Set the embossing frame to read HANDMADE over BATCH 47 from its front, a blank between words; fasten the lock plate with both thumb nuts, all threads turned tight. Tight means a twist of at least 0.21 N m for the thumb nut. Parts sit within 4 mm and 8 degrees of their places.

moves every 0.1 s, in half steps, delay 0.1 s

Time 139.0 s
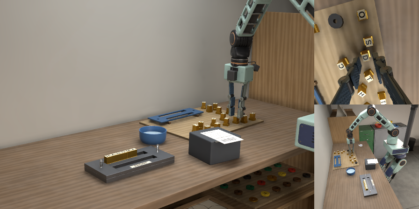C515 R579613658500600500569500428028e595485594

hold
hold
hold
hold
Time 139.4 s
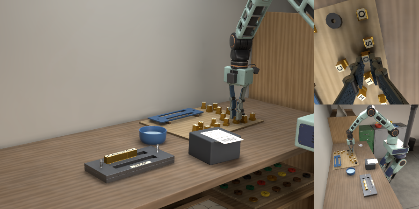C515 R579615658500600500569500428014e595486595

R500494500
R500470500
R498444499500498500500
R493444492500494500500
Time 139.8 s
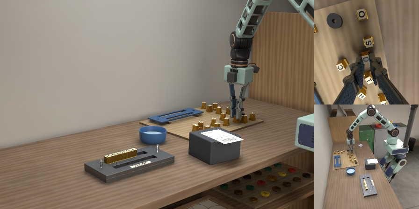C515 R579612658500600500569500428014e596485594

R485460485500486500500
R473472470501472498500
R457474453500458500500
R441478435498442499500
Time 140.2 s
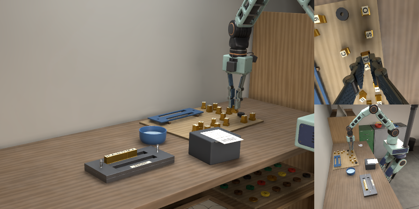C515 R576603654500600501577501437014e597479588

R426480421498428499500
R417486412498420499500
R414490406498414499500
R412494405500412500500
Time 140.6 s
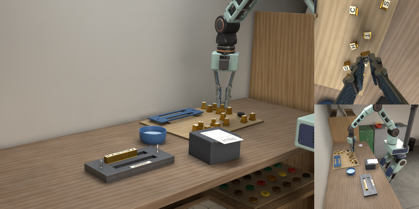C515 R561598638500600501599500483014e597474580

R409498403500412500500
R412500405498414499500
R414502406497414501500
R413502403497412501500
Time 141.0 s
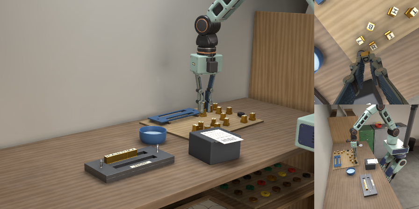C515 R541598617501600501588499548014e593473574

R412500405500412500500
R410500404499412502500
R411502402497412501500
R410504404499412502500
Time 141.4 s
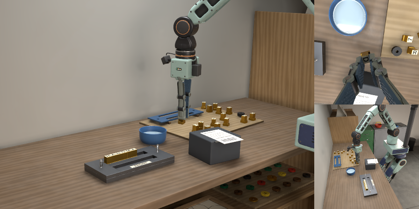C515 R524598599501600501546499589014e587476570

R410506404500412500500
R417510409500418500500
R425514416499424502500
R438516429499436502500
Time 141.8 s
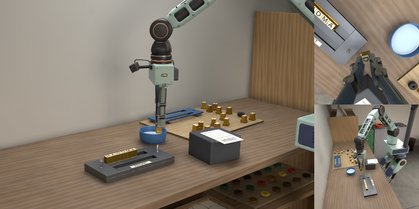C515 R503599576501600501475500597014e576483568

R450518445499450502500
R467520465499468502500
R479522480499480502500
R491528491
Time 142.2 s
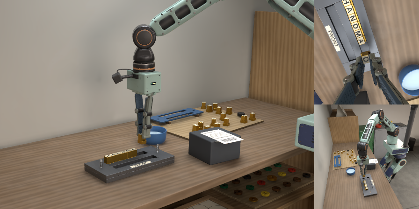C515 R492603564501600501440500580014e568492565

R497536496
R500526500
R500508500
hold
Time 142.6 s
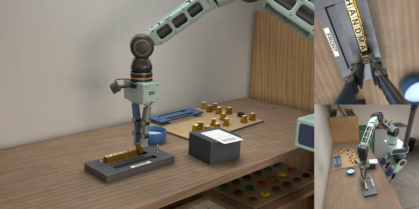C515 R490609562500600500437500577014e565495566

hold
hold
R499500497500498500500
R497502494
R497506494
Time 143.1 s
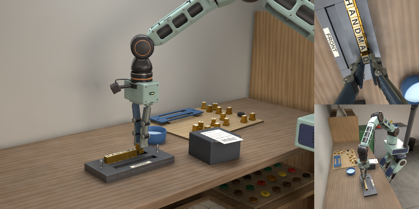C515 R490610562500600500436500577014e565495565

R498510499
R499510502
R499514502
R500500500500500500500
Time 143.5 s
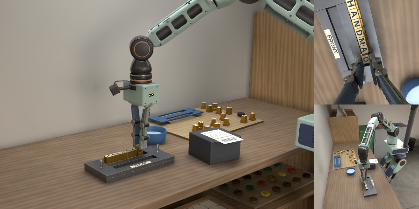C515 R490610561500600500436500577014e564496565

hold
hold
R500500500
hold
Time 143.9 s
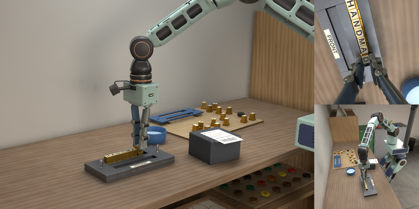C515 R490611561500600500436500577014e565496565

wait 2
R500498500
R500496500
R500494500
R499496502
R499500502
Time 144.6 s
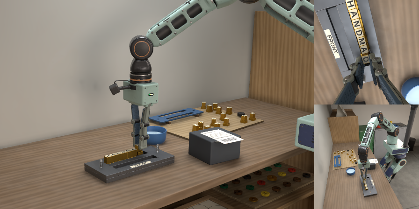C515 R490610561500600500436500577014e565496565

R499506502
R500510500
R500512500
R500512500
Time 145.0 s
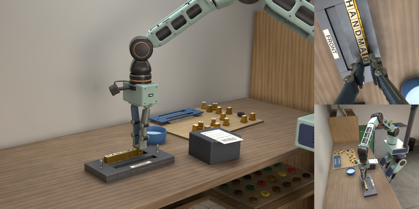C515 R489611562500600500436500577014e564496565

R500512500
hold
hold
R500504500501500498514
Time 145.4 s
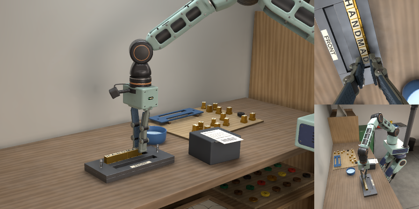C515 R489613562500600500436500577014e564497566

hold
R500504500500500500500
hold
R502490501
